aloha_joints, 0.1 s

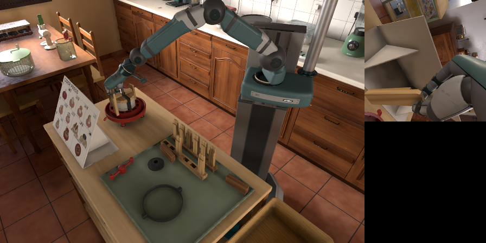R joints 66 47 78 8 -42, 349 -675 1077, -25 -43 -87, 83 -55 3, 0, tips 15 38 124, 16 57 125, 7 45 62. Torso joints 748. Base. Camera 1168 11 1715, -72 -29 -63, -36 93 -2
[1.150, 0.822, 1.361, 0.132, -0.735, 0.00, 0.015, 0.038, 0.124, 0.016, 0.057, 0.125, 0.007, 0.045, 0.062, 0.748, 0.000, 0.000, 0.000]

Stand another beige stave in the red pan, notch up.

[1.213, 0.959, 1.109, 0.235, -0.741, 0.00, 0.016, 0.046, 0.122, 0.017, 0.050, 0.123, 0.007, 0.044, 0.063, 0.748, 0.000, 0.000, 0.000]
